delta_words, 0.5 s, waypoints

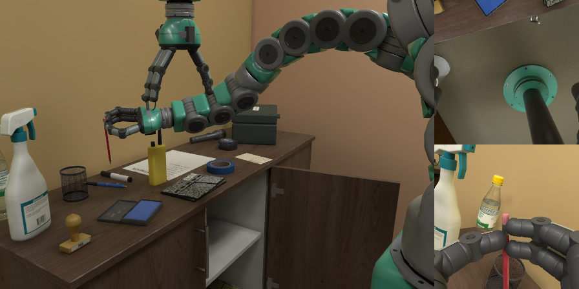R -297 213 971, -96 6 -28, -28 -36 89, 0, tips 0 -9 131, 12 7 133, -12 6 133. L -76 102 805, 0 100 0, 77 0 63, 126, tips 0 75 145, 12 -74 147, -12 -74 147. Camera 1128, 0 26 96, 100 0 0

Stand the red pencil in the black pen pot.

R left 46 up 11 near 1 tipnear 4 cw 6 tipleft 6t500519481i500491497m500489494 L right 0 tipaway 0
